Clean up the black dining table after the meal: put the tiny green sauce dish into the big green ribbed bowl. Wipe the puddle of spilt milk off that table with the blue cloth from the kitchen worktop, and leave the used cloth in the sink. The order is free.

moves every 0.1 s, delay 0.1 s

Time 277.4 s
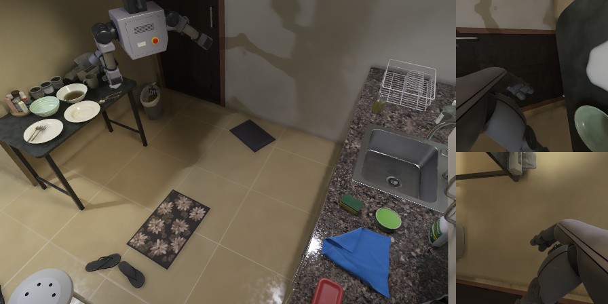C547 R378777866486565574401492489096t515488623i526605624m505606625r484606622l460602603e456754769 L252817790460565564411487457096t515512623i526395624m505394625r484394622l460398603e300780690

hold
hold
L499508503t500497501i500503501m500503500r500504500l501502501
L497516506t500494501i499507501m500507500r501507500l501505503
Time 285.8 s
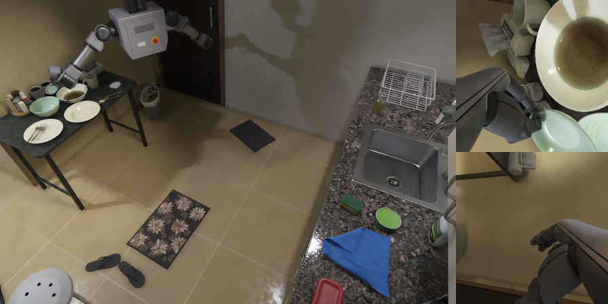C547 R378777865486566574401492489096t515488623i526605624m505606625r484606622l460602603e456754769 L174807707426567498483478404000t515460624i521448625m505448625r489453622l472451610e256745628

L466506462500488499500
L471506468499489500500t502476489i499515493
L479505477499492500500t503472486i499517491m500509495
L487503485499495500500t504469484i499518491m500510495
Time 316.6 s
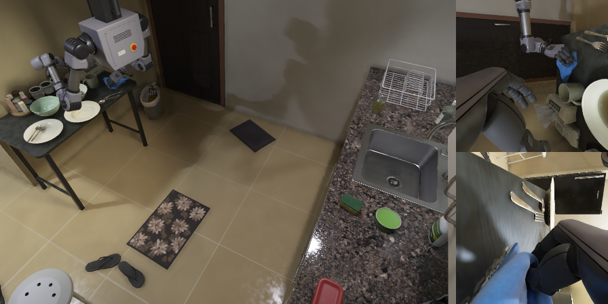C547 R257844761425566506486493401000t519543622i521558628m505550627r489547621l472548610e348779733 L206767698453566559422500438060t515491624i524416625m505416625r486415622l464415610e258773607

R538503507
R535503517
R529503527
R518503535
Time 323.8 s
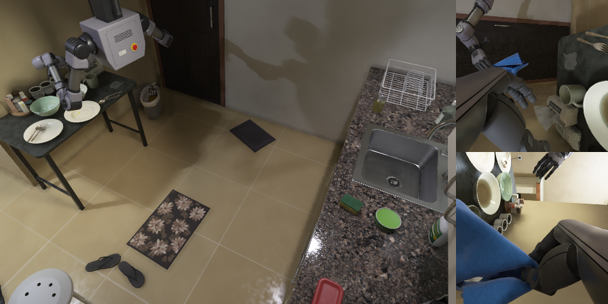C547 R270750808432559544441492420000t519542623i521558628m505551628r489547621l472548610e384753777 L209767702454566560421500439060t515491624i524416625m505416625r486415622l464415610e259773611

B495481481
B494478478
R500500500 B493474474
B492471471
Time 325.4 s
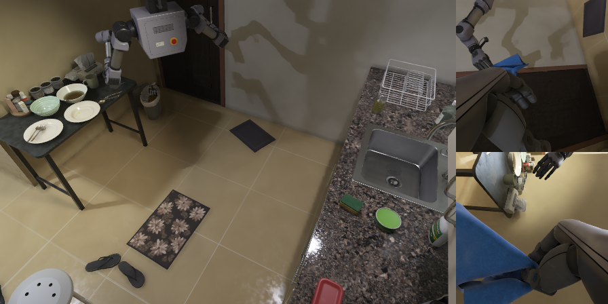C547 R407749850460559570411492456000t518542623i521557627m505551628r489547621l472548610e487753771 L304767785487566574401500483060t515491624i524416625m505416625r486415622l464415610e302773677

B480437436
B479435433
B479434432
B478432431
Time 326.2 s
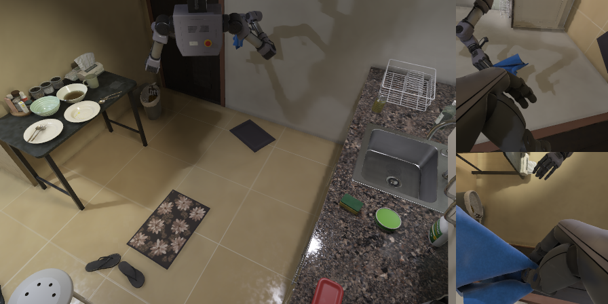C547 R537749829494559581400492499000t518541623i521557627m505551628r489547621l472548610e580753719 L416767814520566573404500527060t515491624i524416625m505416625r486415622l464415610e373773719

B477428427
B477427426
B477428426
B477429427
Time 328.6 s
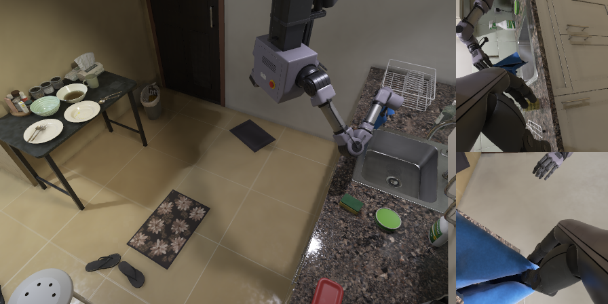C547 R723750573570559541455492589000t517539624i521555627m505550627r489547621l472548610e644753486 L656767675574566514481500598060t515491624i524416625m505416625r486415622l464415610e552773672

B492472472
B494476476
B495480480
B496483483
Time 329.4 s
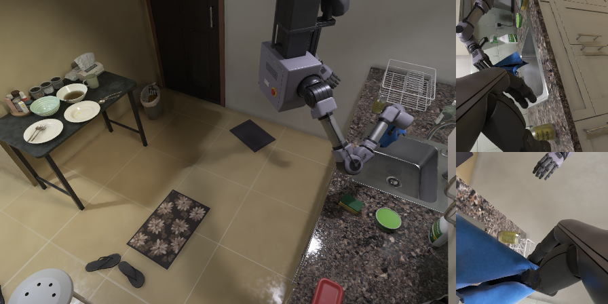C547 R723750542574559534464492593000t516539624i521554627m505550627r489547621l472548610e637753464 L667767650575566506492500600060t515491624i524416625m505416625r486415622l464415610e563773658

hold
hold
hold
hold
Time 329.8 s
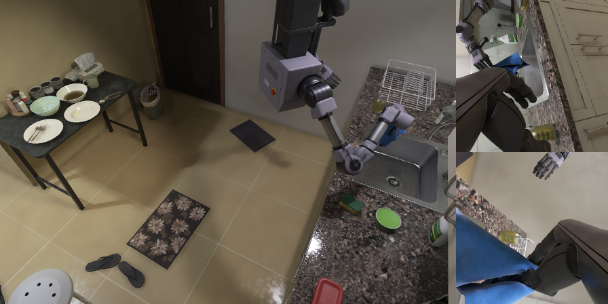C547 R724750542574559533464492593000t516539624i521554627m505550627r489547621l472548610e637753463 L668767650575566506492500600060t515491624i524416625m505416625r486415622l464415610e564773657

hold
R502506494500503501500
R505514487500506501500
R508523479499510502500
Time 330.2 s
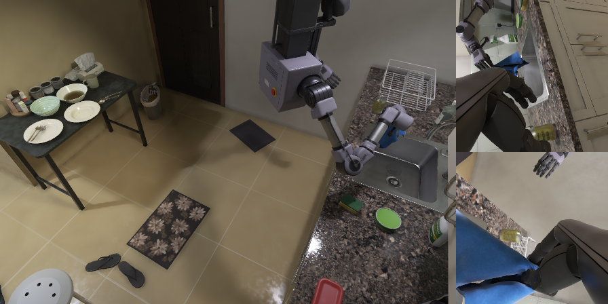C547 R724752540574559531467491594000t516539624i521554627m505550627r489547621l472548610e636752463 L668767650575566506492500600060t515491624i524416625m505416625r486415622l464415610e564773657

R511530474499513503500
R513536469499515503500
R514538468499516503500
R514540472499516503500
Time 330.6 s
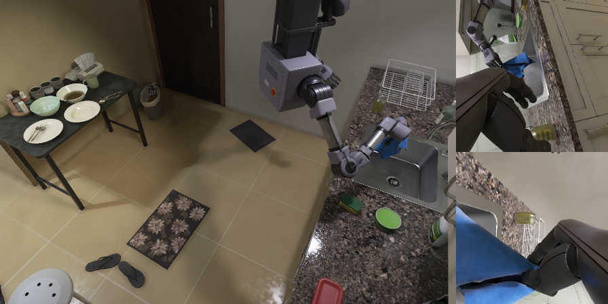C547 R730767526576564513489492599000t516539624i521554627m505550627r489547621l472548610e628754459 L668767650575566506492500600060t515491624i524416625m505416625r486415622l464415610e564773658

R513544477500514503500t504535482
R512548484500509501500
R511551489499504500500
R510550496
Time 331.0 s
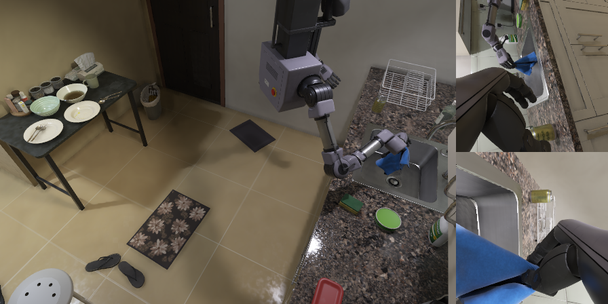C547 R736788517576565503503492600000t516539624i521554627m505550627r489547621l472548610e624762467 L668767650575566506492500600060t515491624i524416625m505416625r486415622l464415610e564773657

R510552499
R509551501
R508551501
R508547501
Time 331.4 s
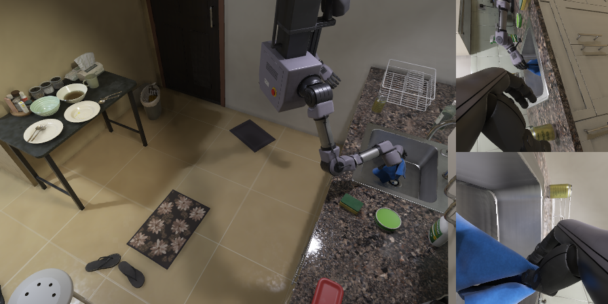C547 R740810517576565503503492600000t516539624i521554627m505550627r489547621l472548610e626769478 L668767650575566506492500600060t515491624i524416625m505416625r486415622l464415610e564773657

R507543500
R504537500
R501531500
R500524500
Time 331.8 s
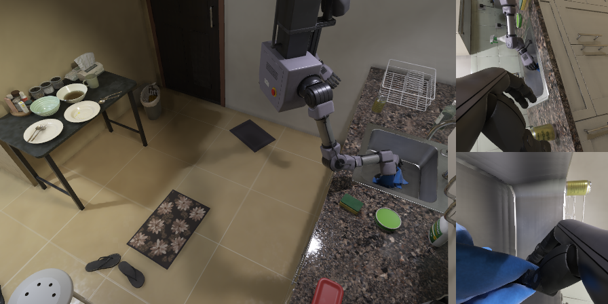C547 R742827517576565503503492600000t516539624i521554627m505550627r489547621l472548610e630770486 L668767650575566506492500600060t515491624i524416625m505416625r486415622l464415610e564773657

R500518500
R500511499
hold
R500500500
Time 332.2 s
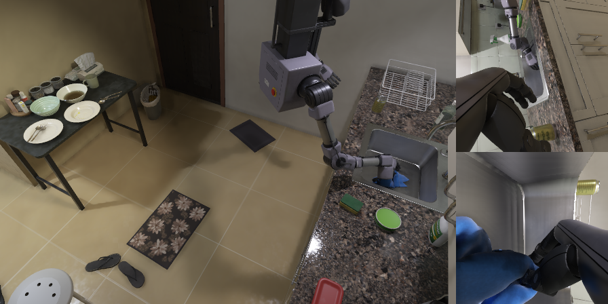C547 R742832517576565503503492600000t516539624i521554627m505550627r489547621l472548610e632770488 L668767650575566506492500600060t515491624i524416625m505416625r486415622l464415610e564773657

hold
hold
hold
Rt503531485i498478490m500489493r500502501l499502500
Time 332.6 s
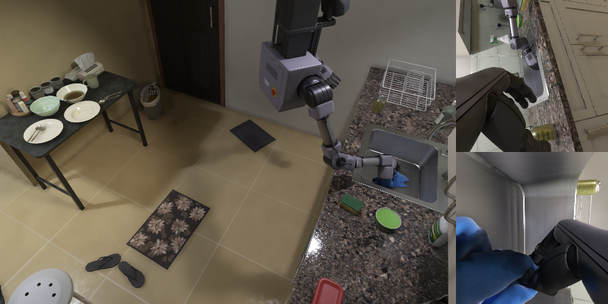C547 R742832517576565502503492600000t516539624i521554627m505550627r489547621l472548610e632770488 L668767650575566506492500600060t515491624i524416625m505416625r486415622l464415610e564773657

Rt501513494i500493496m500502497r499512501l498509501
Rt499491500i501511499m500516498r498521501l496521500
Rt499482501i501512499m500519499r498521500l496521500
Rt499479501i502517498m500517499r499512499l497513499
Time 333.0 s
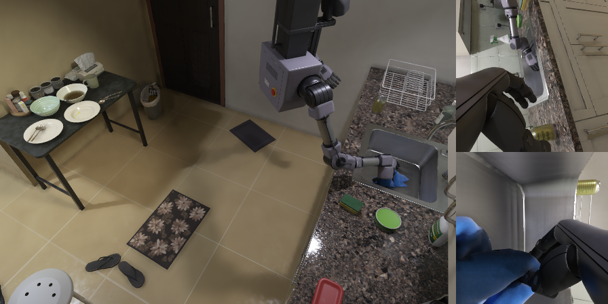C547 R742832517576565502503492600009t516536623i522559626m505560625r488563622l469563610e632770488 L668767650575566506492500600060t515491624i524416625m505416625r486415622l464415610e564773657

Rt500488501i501511500m500508500r499506499l499506499
Rt500497500i500505500
Rt500501500
R500496500t500499500i500501500m500502500r500503500l499503500
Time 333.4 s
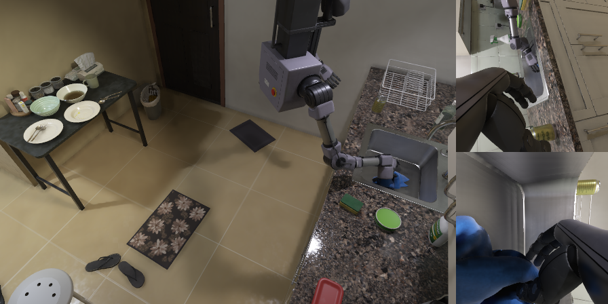C547 R742832517576565502503492600037t515521624i523573625m505572625r487572621l467572609e632770488 L668767650575566506492500600060t515491624i524416625m505416625r486415622l464415610e564773657

R499488500500499500500t500495500i500505500m500506500r499506500l499506500
R497477499t500491500i501508500m500509500r499509500l498509500
R495466498500498500500t500489500i501510500m500510500r499510500l498510500
R494458500500497500500t500489500i501511500m500510500r499510500l499507501
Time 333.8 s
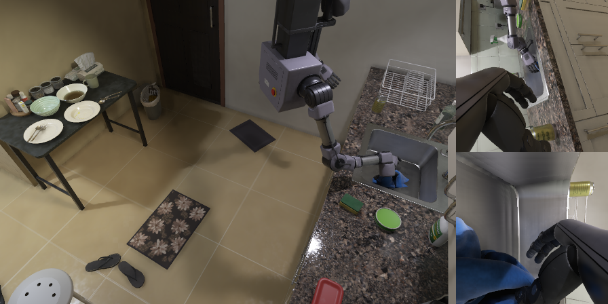C547 R741823517576565504502492600054t515513624i524581625m505582625r486582622l465582609e628770483 L668767650575566506492500600060t515491624i524416625m505416625r486415622l464415610e564773658

R493452501500497500500t500489500i501511500m500510500r499510500l498509499
R491450503500497500500t500489500i501511500m500511500r499511500l498508498
R488451506500496500500t500489500i501510500m500511500r499511500l498509496
R486453509501494500500i501507500
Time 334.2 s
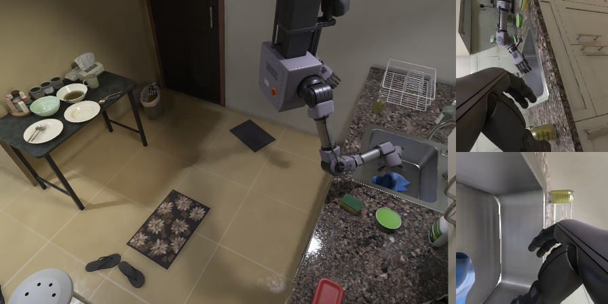C547 R737804518575566507498493600079t515500625i525594626m505594625r485594622l462592608e625767475 L668767650575566506492500600060t515491624i524416625m505416625r486415622l464415610e564773658

R485455512501493500500t500496500
R484457513500493500500
R484460513500493500500
R486467511501494500500
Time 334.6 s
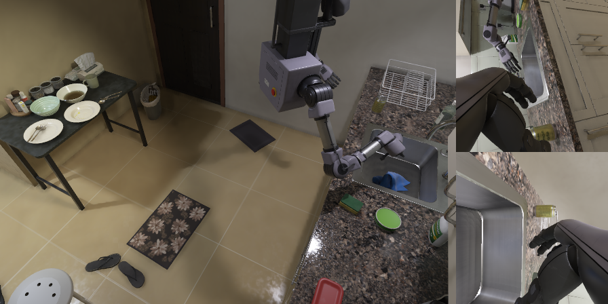C547 R729782525574566515487493599090t515494625i525599626m505599625r485599622l462594607e624759463 L668767650575566506492500600060t515491624i524416625m505416625r486415622l464415610e564773658

R491478507501496500500
R495488504500497500500
R498495502
hold
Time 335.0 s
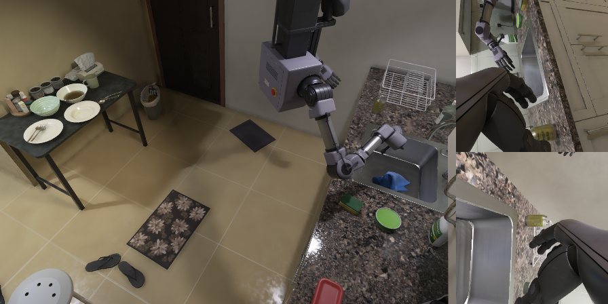C547 R726776527573565518482492598090t515494625i525599626m505599625r485599622l462594607e625755459 L668767650575566506492500600060t515491624i524416625m505416625r486415622l464415610e564773657

hold
hold
hold
hold
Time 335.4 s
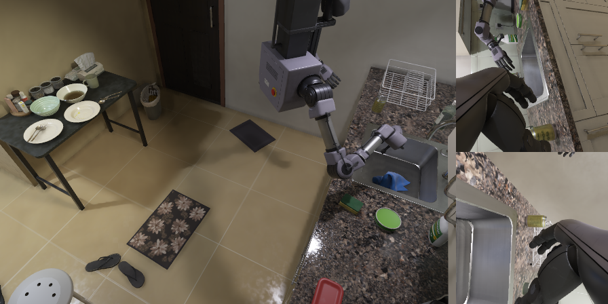C547 R726776527573565518482492598090t515494625i525599626m505599625r485599622l462594607e625755459 L668767650575566506492500600060t515491624i524416625m505416625r486415622l464415610e564773657

hold
hold
hold
hold
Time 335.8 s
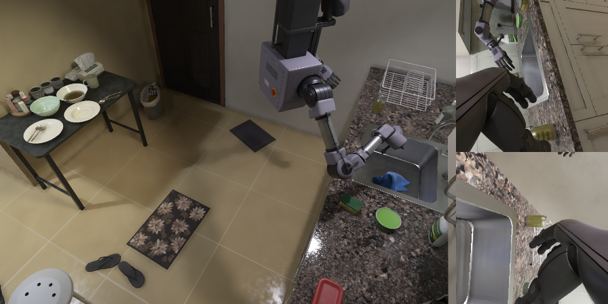C547 R726776527573565518482492598090t515494625i525599626m505599625r485599622l462594607e625755459 L668767650575566506492500600060t515491624i524416625m505416625r486415622l464415610e564773657

hold
hold
hold
hold
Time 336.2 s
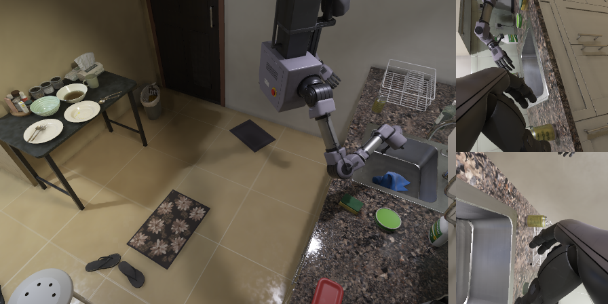C547 R726776527573565518482492598090t515494625i525599626m505599625r485599622l462594607e625755459 L668767650575566506492500600060t515491624i524416625m505416625r486415622l464415610e564773657

hold
hold
hold
hold
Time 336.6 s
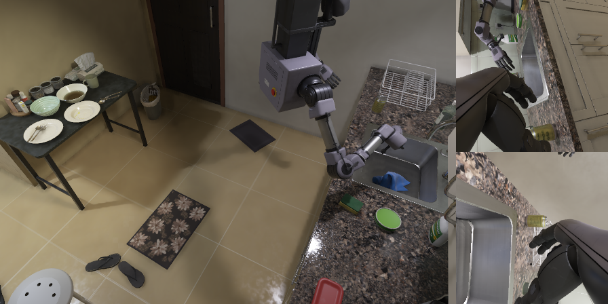C547 R726776527573565518482492598090t515494625i525599626m505599625r485599622l462594607e625755459 L668767650575566506492500600060t515491624i524416625m505416625r486415622l464415610e564773657

done
